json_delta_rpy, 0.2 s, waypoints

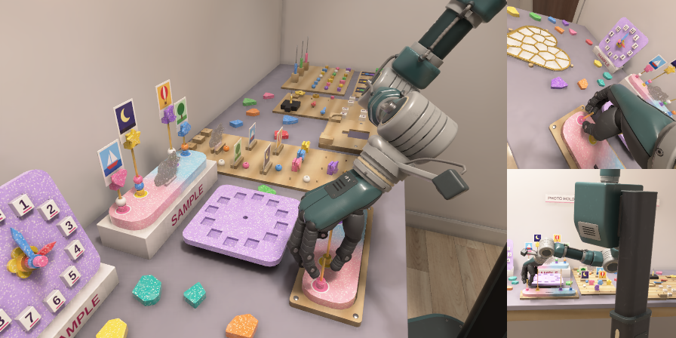R 487 68 887, 4 9 -100, 100 -7 3, 20, tips 15 29 124, 24 64 125, 6 64 125, -10 40 66, -21 39 59. Base. Camera 669 381 1255, -20 -83 -52, -97 23 1

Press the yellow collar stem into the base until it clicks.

{"arm": {"position": {"x": -4.0, "y": -6.7, "z": 33.7}, "rotation": {"roll": 2.3, "pitch": 0.2, "yaw": 0.0}, "grip": 0.21, "thumb": {"thumb_x": -0.1, "thumb_y": 0.0, "thumb_z": 0.0}, "index": {"index_x": 0.0, "index_y": -0.1, "index_z": 0.0}, "middle": {"middle_x": 0.0, "middle_y": -0.1, "middle_z": 0.0}, "little": {"little_x": 0.9, "little_y": 0.1, "little_z": 0.1}}, "base": {"forward": 0.2, "left": 0.1, "turn_left": 0.0}}
